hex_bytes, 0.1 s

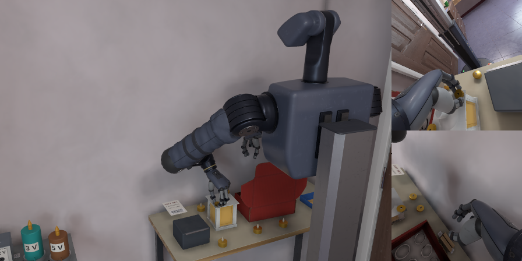R 259 681 1632, 0 100 0, -72 0 70, 29, tips 15 25 125, 24 69 126, 6 69 125, -10 40 66, -21 39 60. L 95 807 1413, 0 100 0, -72 0 69, 16, tips 15 -32 124, 24 -64 125, 6 -62 124, -10 -43 56, -22 -42 50. Camera 1721, 0 33 95, 100 0 0

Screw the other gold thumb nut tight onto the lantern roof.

800800800800800800B1E8008008008008008008008008008008008008008008008018097FD80780385CFC7800800800800800800800800800800800800800800800
